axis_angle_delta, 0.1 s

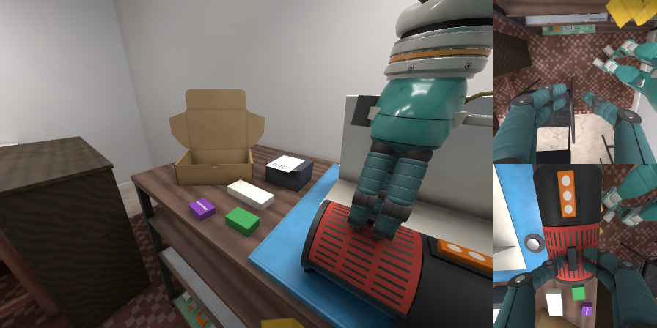R 338 -193 942, 1 2 -100, -65 76 1, 26, tips 0 -22 145, 12 21 146, -12 20 147. L 349 262 1054, -1 -2 -100, -82 -58 2, 25, tips 0 22 145, 12 -20 147, -12 -21 147. Base. Head -9 23. Camera 200 -15 1077, 91 -15 -39, -16 -99 0

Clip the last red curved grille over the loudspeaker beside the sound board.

right position: -0.1 0.0 -0.2; rotation: 1.00 -0.02 0.00 0.2; gripper: 2.6; thumb: 0.0 0.0 0.0; index: 0.0 0.0 0.0; middle: 0.0 0.0 0.0
left position: 0.0 0.0 0.0; gripper: 2.5; thumb: 0.0 0.0 0.0; index: 0.0 0.0 0.0; middle: 0.0 -0.1 0.0
base: 0.0 0.0 0.0
